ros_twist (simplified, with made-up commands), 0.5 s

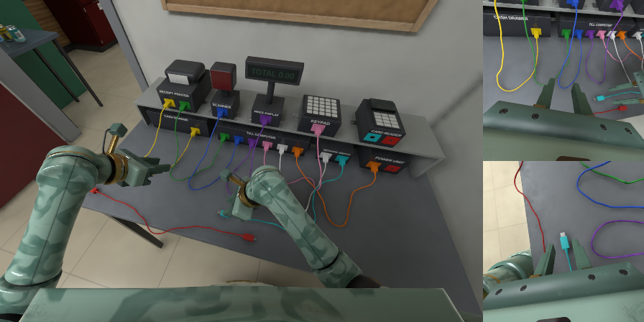R 356 41 75, 12 49 -86, 97 -23 0, 34. L 430 232 198, 59 -37 -72, -53 -85 0, 33. Base. Head 0 53. Camera 120 1 628, 60 0 -80, 0 -100 0

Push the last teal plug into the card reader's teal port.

right_twist: {linear: {x: 0.004, y: 0.013, z: -0.029}, angular: {x: 0.01, y: 0.00, z: 0.04}}
right_gripper: {position: 0.034}
left_twist: {linear: {x: 0.000, y: 0.000, z: 0.000}, angular: {x: 0.00, y: 0.00, z: 0.00}}
left_gripper: {position: 0.033}
cmd_vel: {linear: {x: 0.000, y: 0.000}, angular: {z: 0.000}}
head: {pan: 0.00, tilt: 0.00}
